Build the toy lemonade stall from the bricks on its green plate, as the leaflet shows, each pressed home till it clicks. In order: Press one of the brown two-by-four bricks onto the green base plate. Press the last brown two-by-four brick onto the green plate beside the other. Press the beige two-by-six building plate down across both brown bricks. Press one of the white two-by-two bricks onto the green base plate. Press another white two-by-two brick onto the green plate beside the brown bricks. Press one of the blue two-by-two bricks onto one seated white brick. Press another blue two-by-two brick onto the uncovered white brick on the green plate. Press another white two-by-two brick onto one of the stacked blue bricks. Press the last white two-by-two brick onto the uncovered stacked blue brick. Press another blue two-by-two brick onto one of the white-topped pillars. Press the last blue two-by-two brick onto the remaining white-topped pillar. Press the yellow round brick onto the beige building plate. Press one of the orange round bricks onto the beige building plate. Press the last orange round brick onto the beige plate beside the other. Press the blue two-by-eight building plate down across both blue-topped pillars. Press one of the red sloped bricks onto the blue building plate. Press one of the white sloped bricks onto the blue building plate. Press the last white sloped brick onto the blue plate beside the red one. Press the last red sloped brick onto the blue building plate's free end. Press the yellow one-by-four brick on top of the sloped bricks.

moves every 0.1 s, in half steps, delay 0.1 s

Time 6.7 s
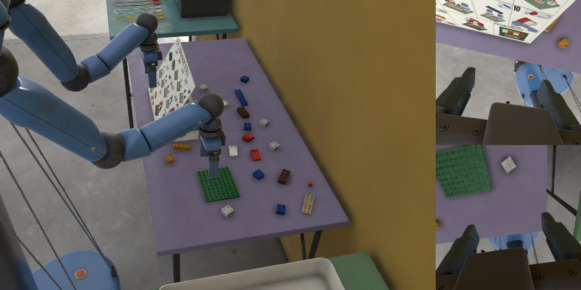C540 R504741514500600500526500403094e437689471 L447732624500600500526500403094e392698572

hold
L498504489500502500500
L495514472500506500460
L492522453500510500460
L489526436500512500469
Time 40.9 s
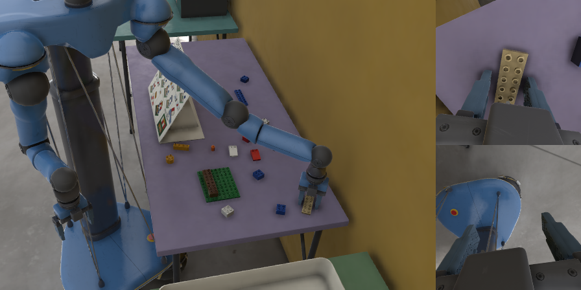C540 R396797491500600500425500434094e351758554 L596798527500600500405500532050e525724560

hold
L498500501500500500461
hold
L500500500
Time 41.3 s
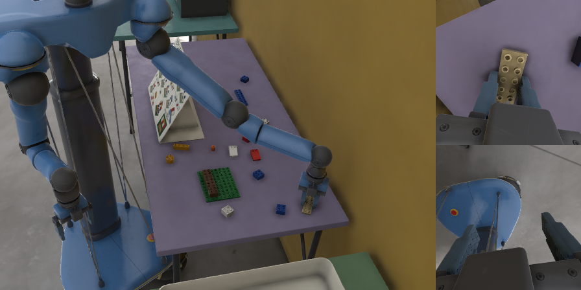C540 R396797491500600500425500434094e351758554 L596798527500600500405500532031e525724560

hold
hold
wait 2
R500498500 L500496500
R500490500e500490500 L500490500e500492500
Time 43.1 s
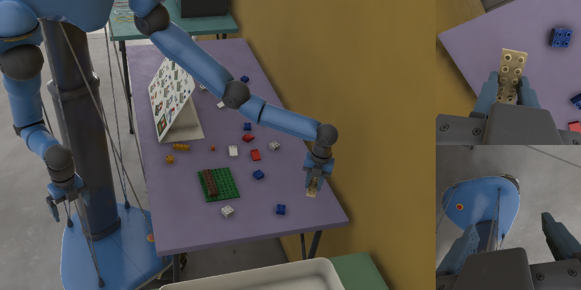C540 R396772491500600500425500434094e351733554 L596773527499600500405500532031e525700561

R500460500e500460500 L500460500e500460500
R500462500e500460500 L500460500e500460500
R500460500e500460500 L500458500e500460500
R500460500e500460500 L500458500e500460500
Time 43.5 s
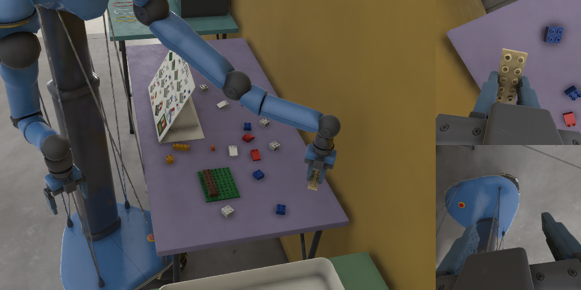C540 R396762491500600500425500434094e351725554 L596763527500600500405500532031e525691561

R500460500e500460500 L500462500e500460500
R500460500e500460500 L500460500e500460500
R500460500e500460500 L500458500e500460500
R498462501e498460501 L498462501e500460500
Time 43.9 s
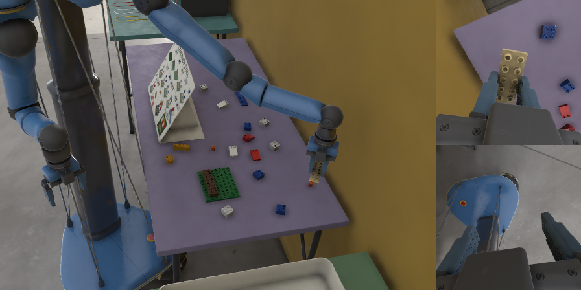C540 R397754491500600500425500434094e351716554 L596755527500600500405500532031e525682560

R498462501e499460503 L498462501e500460500
R500462500e500460500 L500462500e500460500
R500468500e498460501 L500468500e502458499
R500478500e497464504 L500478500e504462498
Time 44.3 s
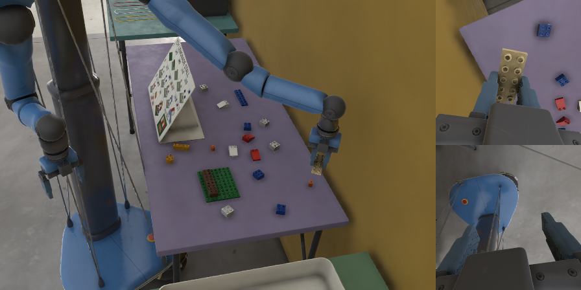C540 R396745491500600500425500434094e351707554 L596747527500600500405500532031e525673560

R500488500e499480503 L500488500e502480499
hold
hold
R500498500
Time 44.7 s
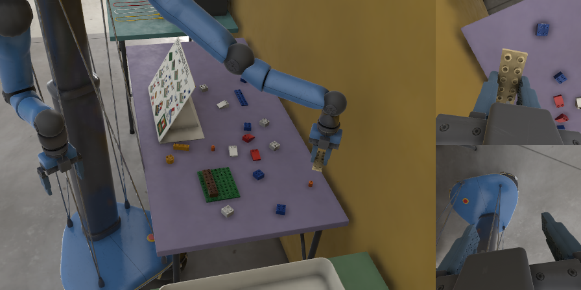C540 R396743491500600500425500434094e351704554 L596745527500600500405500532031e525671560

hold
hold
L480508504500496500500
L457520509500492500500
L433530516500488500500
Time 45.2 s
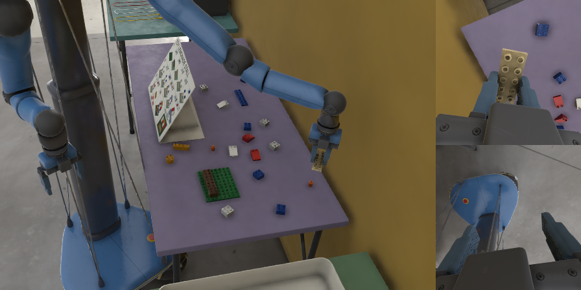C540 R397743491500600500425500434094e351704554 L593746528499600500404500529031e520678562

L417536520500486500500
L408544523500484500500
L405546522501482502500
L402546521501482502500
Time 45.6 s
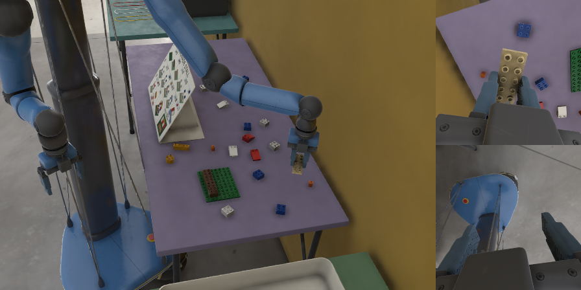C540 R396743491500600500425500434094e351704554 L575755532500600500402500518031e501697569

L403546523500482500500
L403546523500484500500
L405546522501484502500
L406546524501482502500
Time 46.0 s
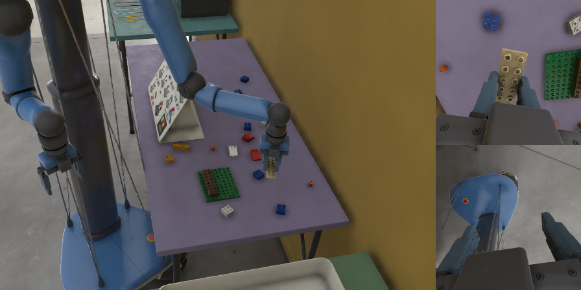C540 R396743491500600500425500434094e351704554 L553765537500600500400500505031e481708578

L405546522498482501500
L405546522498484501500
L405544522500484500500
L407544521500482500500
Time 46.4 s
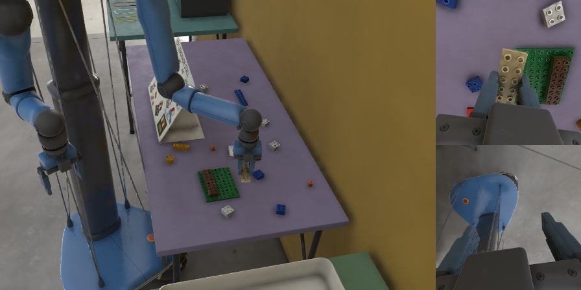C540 R396743491500600500425500434094e351704554 L529777542500600500401500490031e463713588

L409544522500482500500
L419538519500486500500
L433532516498488501500
L452522512499492503500
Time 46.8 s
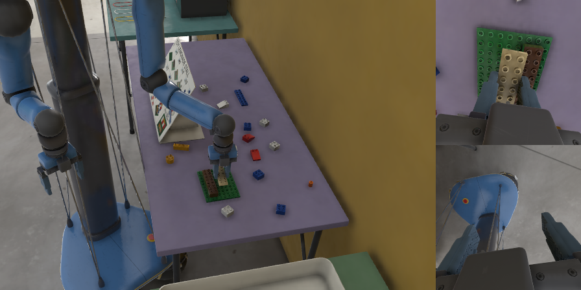C540 R396743491500600500425500434094e351704554 L513785546501600500402500479031e450713597

L468516508501494502500
L484508504
hold
hold
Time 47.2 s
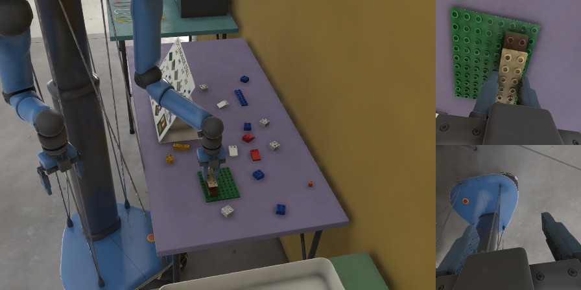C540 R396743491500600500425500434094e351704554 L507787548500600500403500475031e448713599

L500504500
L497508499
L497512499
L500512500
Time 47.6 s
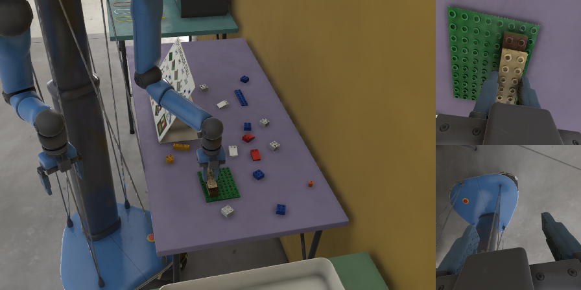C540 R396743491500600500425500434094e351704554 L506789548500600500403500476031e448713599

L502508499
L502506499
L502506499
L500506500
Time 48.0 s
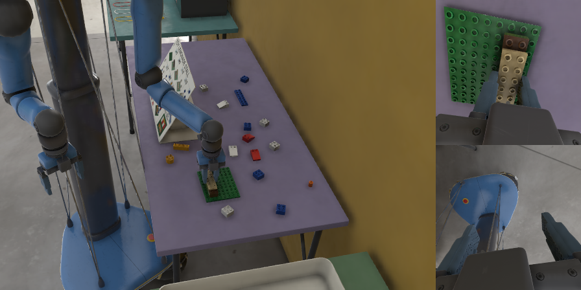C540 R396743491500600500425500434094e351704554 L507791547500600500403500475031e449713599

L500508500
L500510500
L498510501500500500500
hold
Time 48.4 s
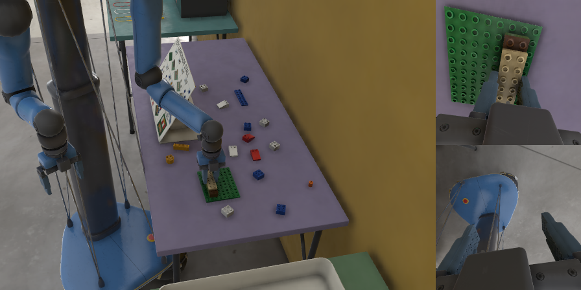C540 R396743491500600500425500434094e351704554 L507791547500600500403500475031e449713599

L498508501
L498504501
hold
hold
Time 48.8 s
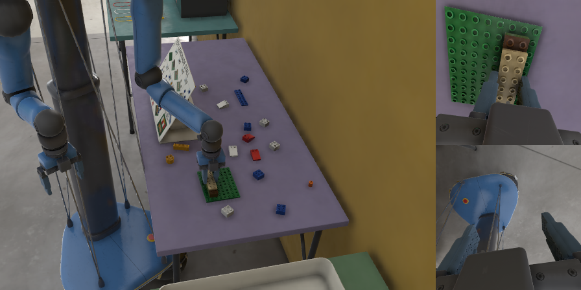C540 R396743491500600500425500434094e351704554 L507791547500600500403500475031e449713599

L500504500500500500510
L500504500500500500508
hold
hold
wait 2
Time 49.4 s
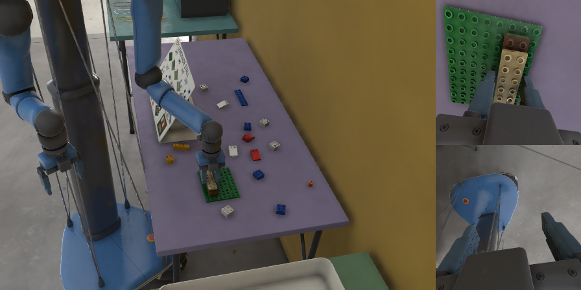C540 R396743491500600500425500434094e351704554 L507792547500600500403500475039e449713599

L498494501
L498484501
L500480500
L500480500
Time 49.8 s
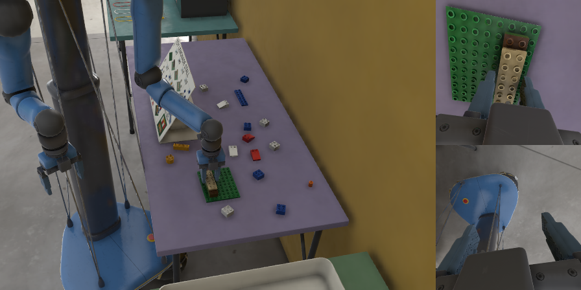C540 R396743491500600500425500434094e351704554 L507789547500600500403500475039e448713599

L500484500
L500492500
hold
hold
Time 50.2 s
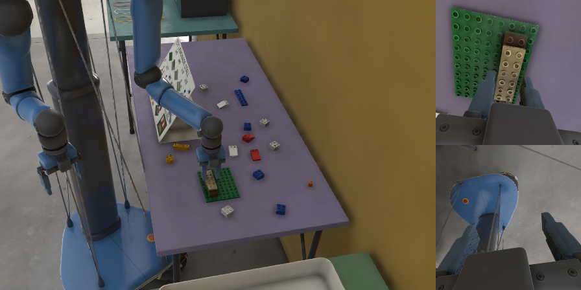C540 R396743491500600500425500434094e351704554 L507787547500600500403500475039e448713600

L500500500501500502461
hold
L500500500
hold
hold
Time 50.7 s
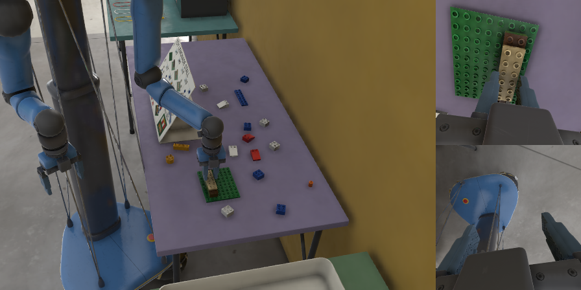C540 R396743491500600500425500434094e351704554 L507787547499600500403499475013e448713599

hold
hold
hold
L500502500
L502510499
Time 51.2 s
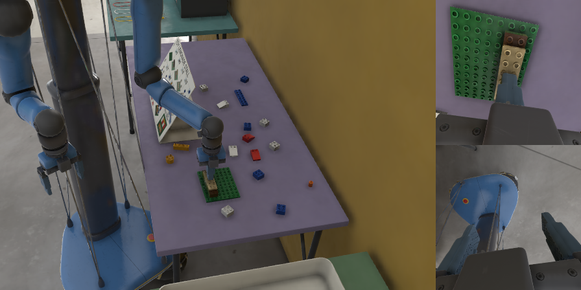C540 R396743491500600500425500434094e351704554 L507787547499600500403499475000e448713599

L502516499
L500520500
L500522500
L500530500
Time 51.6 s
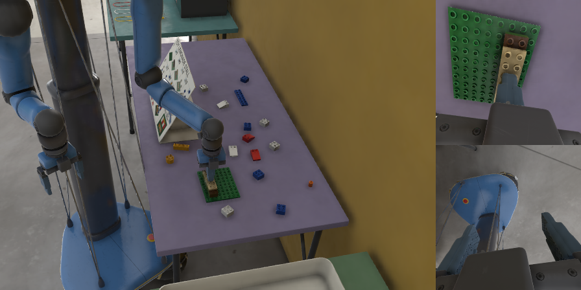C540 R396743491500600500425500434094e351704554 L507789547500600500403500475000e449713599

L500534500
L500534500
L500534500
hold
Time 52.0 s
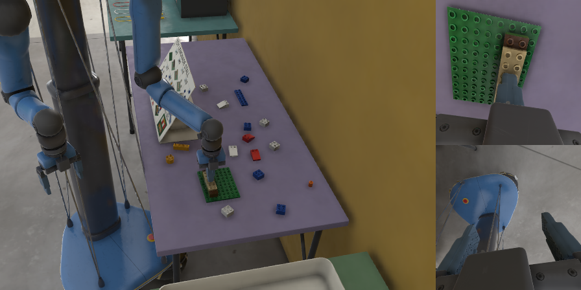C540 R396743492500600500425500434094e351704554 L507790547500600500403500475000e449713598

L500526500
L500512500
L500504500
hold
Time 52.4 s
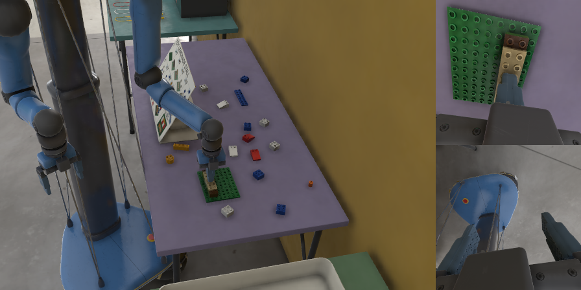C540 R396743491500600500425500434094e351704554 L507789547500600500403500475000e449713599

hold
hold
hold
L510488497500498500500
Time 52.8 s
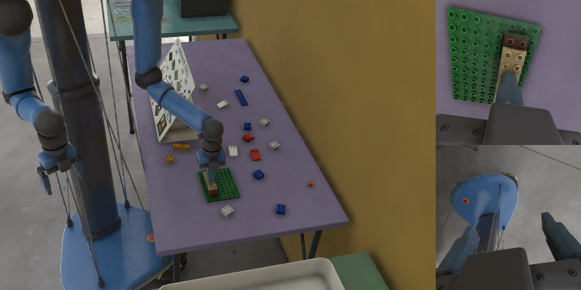C540 R396743491500600500425500434094e351704554 L507789547500600500403500475000e449713599

L525476496500496500540
L549476498500492500540
L568482509500490500540
L580486527500488500540
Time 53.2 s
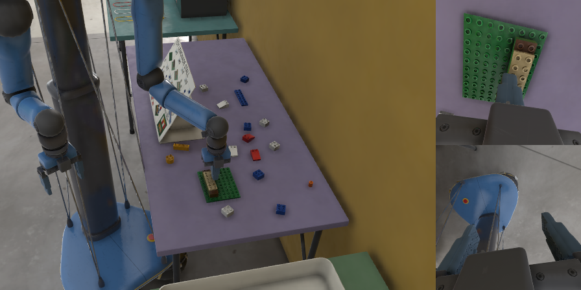C540 R396743491500600500425500434094e351704554 L515785547500600500404500471000e454713594

L584490546500486500540
L581490561500486500540
L574492569500486500500
L569496574502486499500
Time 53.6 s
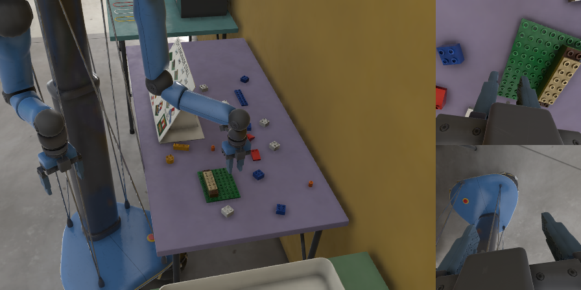C540 R396743491500600500425500434094e351704554 L533783558499600499408499461045e462713590

L565496579502488499500
L562496580502488499500
L559500584502486499500
L554502587502486499500
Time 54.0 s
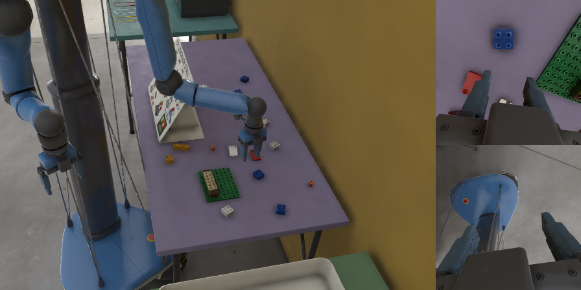C540 R396743491500600500425500434094e351704554 L547782576499600499412499452049e471712591

L550502589502486499500
L547504591502486499500
L542504591502486499500
L537506594502486499500
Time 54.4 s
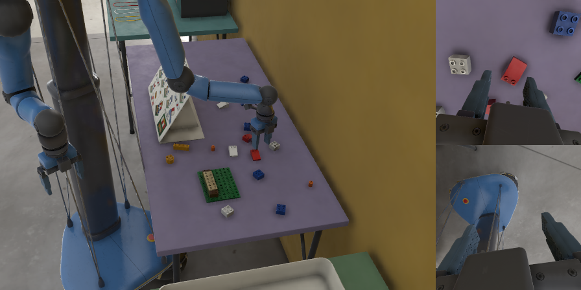C540 R396743491500600500425500434094e351704554 L559783596500600499418499443049e481709594

L533508596500486500500
L527508597500484500500
L521510598502484499500
L514512597502486499500
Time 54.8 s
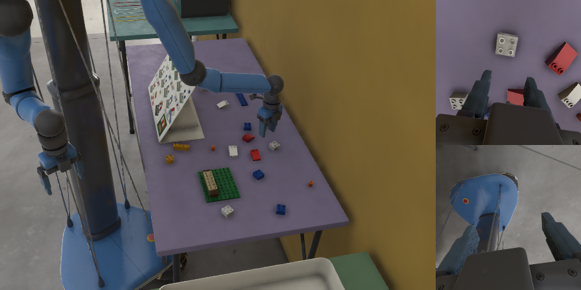C540 R396743491500600500425500434094e351704554 L565785617500600499425499433049e491705602

L507512594502486499500
L501510581502488499500
L496508568502490499500
L494506548500492500500
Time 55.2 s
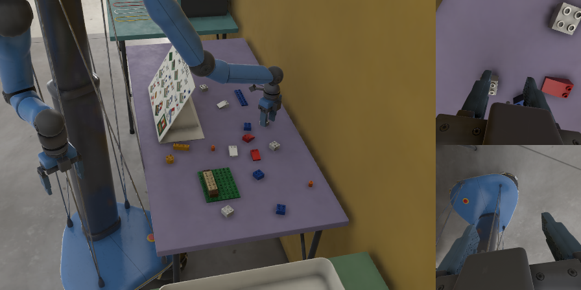C540 R396743491500600500425500434094e351704554 L567788637500600499432499426049e497701610

L495506532500494500500
L498502517
hold
hold
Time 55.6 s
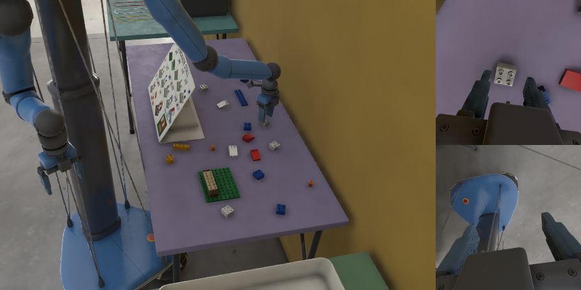C540 R396743491500600500425500434094e351704554 L566789643500600499435500424049e498700613

hold
hold
L499512507500504500500
L499524512500506500500
L500528509500504500500
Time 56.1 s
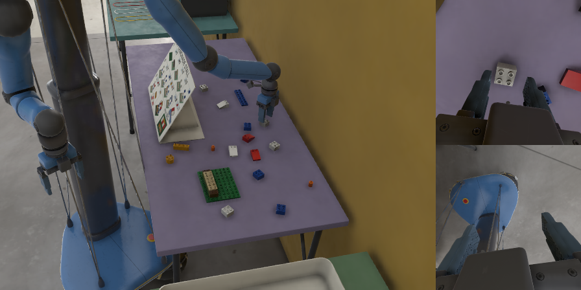C540 R396743491500600500425500434094e351704554 L566791644500600499434500425049e500699614

L501528502
L500522500
L500514500
L500506500
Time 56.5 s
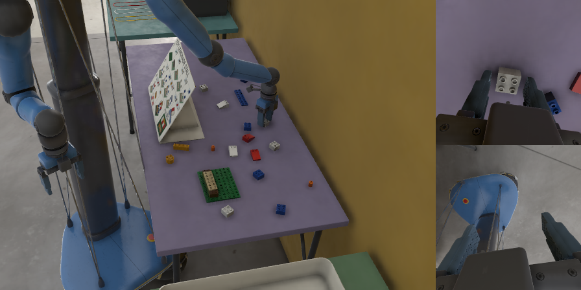C540 R396743491500600500425500434094e351704554 L566796645500600499433499426049e504695616

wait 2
L500500500500500500460
L500500500500500500460
L500500500500500500460
hold
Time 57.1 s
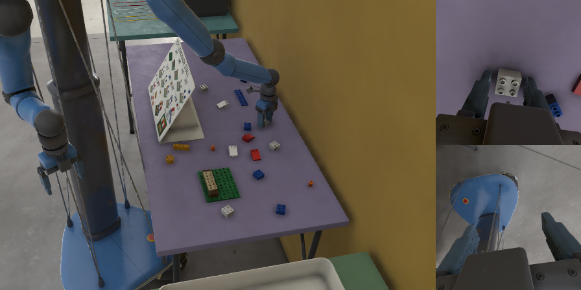C540 R396743491500600500425500434094e351704554 L566797645500600499433500426049e505695616

hold
L500498500500500500462
hold
hold
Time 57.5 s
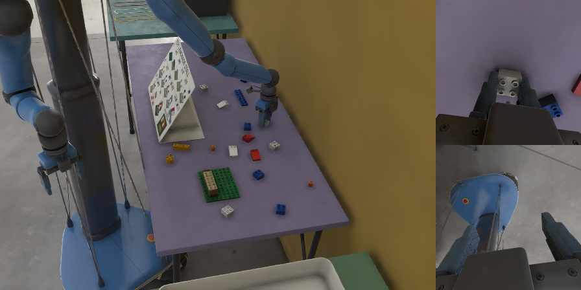C540 R396743491500600500425500434094e351704554 L566797645500600499433499426031e505695616

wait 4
L500478500
L501458497
L502454487500502500500
L505456472500506500500
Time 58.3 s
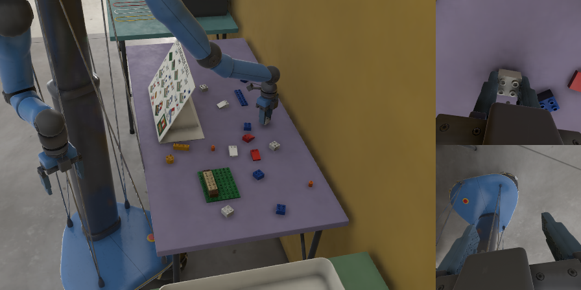C540 R396743491500600500425500434094e351704554 L566791644500600499433500426031e499700613

L507466446500510500500
L508476423500514500500
L502482408500518500500
L496484400500518500500
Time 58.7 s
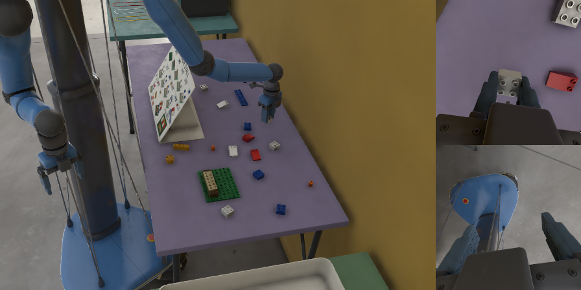C540 R396743491500600500425500434094e351704554 L567784631500600500426500432031e493704605

L483486400498518501500
L471486404498518501500
L460490408498518501500
L450494411498518501500
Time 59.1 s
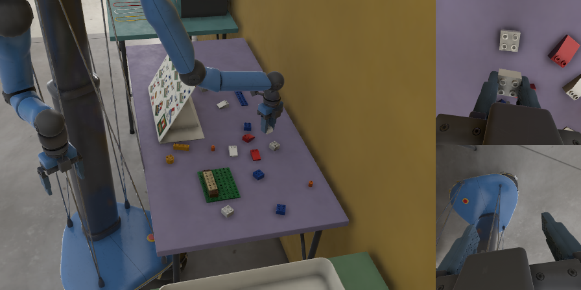C540 R396743491500600500425500434094e351704554 L563781609500600500417500444031e483709596

L443498415500518500500
L440500419500518500500
L437502421498518501500
L433504422498520501500
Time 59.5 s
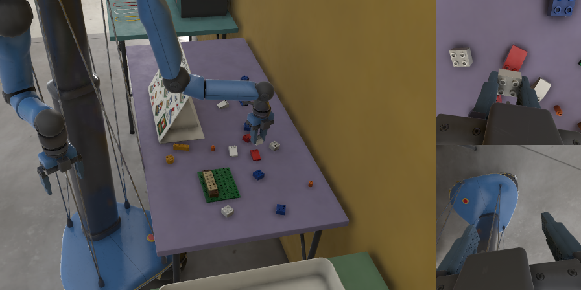C540 R396743491500600500425500434094e351704554 L548780587500600500410500457031e469712592

L434508424498520501500
L439510429498518501500
L448510437498516501500
L455510447498512501500
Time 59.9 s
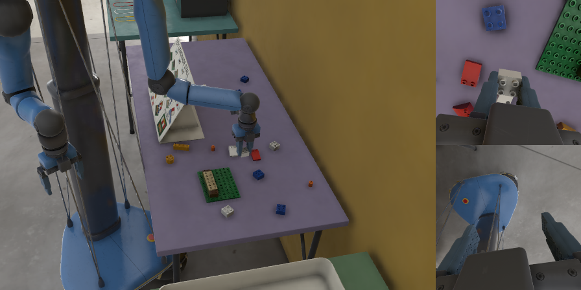C540 R396743491500600500425500434094e351704554 L535782573500600500405500469031e458713592

L467508461500508500500
L480506475499508498500
L489502488
L498500496
